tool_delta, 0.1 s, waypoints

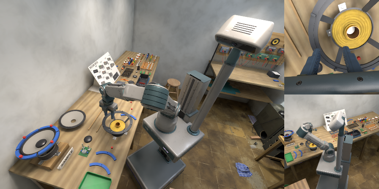R -155 691 621, 0 100 0, 89 0 -45, 44. Base. Camera 848, 6 62 79, 99 -10 0

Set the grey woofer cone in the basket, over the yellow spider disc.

R479447502500499500495 B500500500
